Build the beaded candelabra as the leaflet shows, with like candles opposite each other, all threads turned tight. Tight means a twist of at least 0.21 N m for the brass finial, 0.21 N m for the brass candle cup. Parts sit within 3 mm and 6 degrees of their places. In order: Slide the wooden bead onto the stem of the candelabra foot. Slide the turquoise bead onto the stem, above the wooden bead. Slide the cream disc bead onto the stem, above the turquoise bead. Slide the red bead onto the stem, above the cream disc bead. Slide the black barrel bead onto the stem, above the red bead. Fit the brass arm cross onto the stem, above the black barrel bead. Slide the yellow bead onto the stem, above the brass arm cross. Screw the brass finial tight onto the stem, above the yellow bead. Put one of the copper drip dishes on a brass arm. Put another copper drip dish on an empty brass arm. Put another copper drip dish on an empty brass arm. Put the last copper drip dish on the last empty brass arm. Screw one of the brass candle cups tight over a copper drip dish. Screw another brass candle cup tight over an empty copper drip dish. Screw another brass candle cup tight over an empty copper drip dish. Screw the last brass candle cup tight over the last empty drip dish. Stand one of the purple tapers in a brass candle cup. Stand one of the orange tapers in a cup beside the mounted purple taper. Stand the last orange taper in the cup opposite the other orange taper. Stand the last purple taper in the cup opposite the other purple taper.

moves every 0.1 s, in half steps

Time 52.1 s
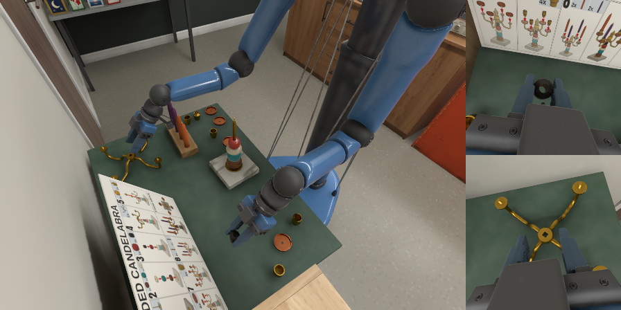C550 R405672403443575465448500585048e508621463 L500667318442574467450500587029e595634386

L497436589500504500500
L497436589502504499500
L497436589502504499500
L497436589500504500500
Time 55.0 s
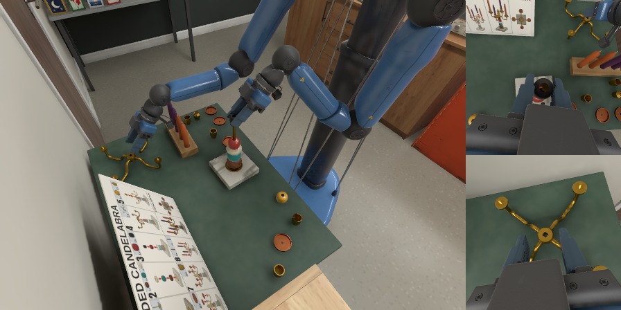C550 R405672403443575465448500585048e508621463 L499632393438574476464500593029e599635396

L500566500
L500564500
L500552500
L500538500
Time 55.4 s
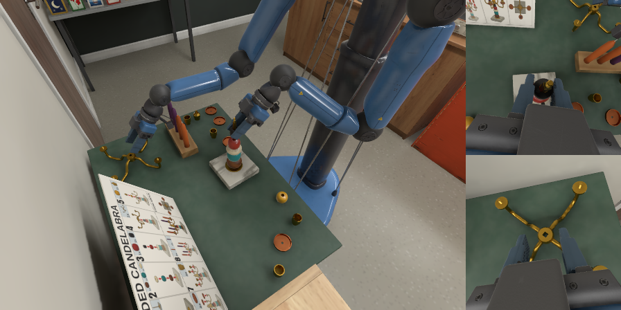C550 R405672403443575465448500585048e508621463 L499645394437574476464500593029e607635394

L500524500
L500512500
hold
hold
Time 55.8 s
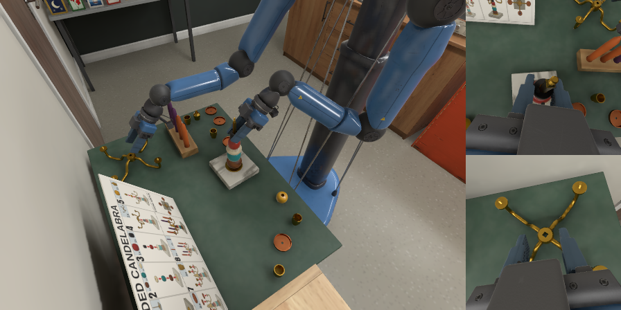C550 R405672403443574465448500585048e508621463 L499648394437574476464500593029e609635394

R493514495 L500500500500500500514
R487530493
R481542489
R480546488500502503500
